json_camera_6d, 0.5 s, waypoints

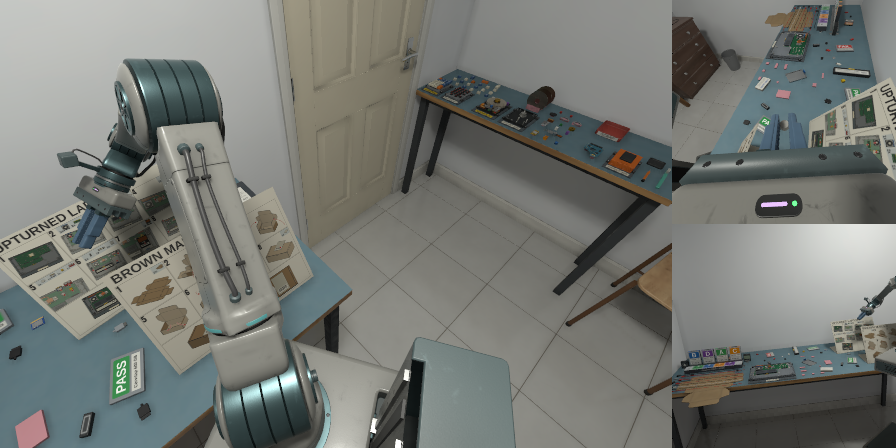R -511 33 630, -42 91 -5, -86 -38 34, 12. Base. Head -74 49. Camera 816, 0 -66 -75
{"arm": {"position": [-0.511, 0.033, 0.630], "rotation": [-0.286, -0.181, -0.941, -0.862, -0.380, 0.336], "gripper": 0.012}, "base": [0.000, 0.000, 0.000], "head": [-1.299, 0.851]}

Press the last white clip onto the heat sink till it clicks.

{"arm": {"position": [-0.510, 0.032, 0.630], "rotation": [-0.286, -0.182, -0.941, -0.862, -0.380, 0.336], "gripper": 0.002}, "base": [-0.052, -0.004, 0.168], "head": [-1.298, 0.850]}
